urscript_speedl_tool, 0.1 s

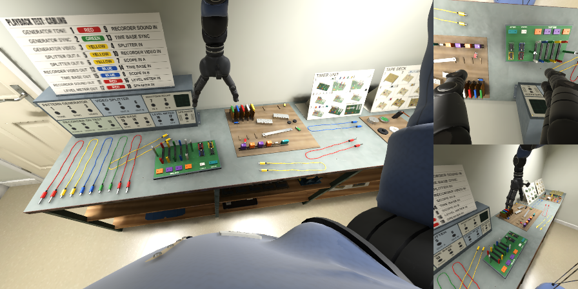R -7 372 538, 0 100 0, -99 0 -12, 152, tips 0 -91 177, 15 90 178, -15 90 178. Base. Head -7 52. Camera 712, 0 79 62, 100 0 0

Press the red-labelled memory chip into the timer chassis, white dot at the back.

speedl(in_tool([-0.002, -0.065, -0.022, 0.00, 0.00, 0.00]), a=5)
rq_move(28)
set_thumb([0.000, 0.034, 0.001])
set_index([0.000, -0.034, 0.001])
set_middle([0.000, -0.034, 0.001])
set_base([0.000, 0.000, 0.00])
set_head([0.00, 0.00])
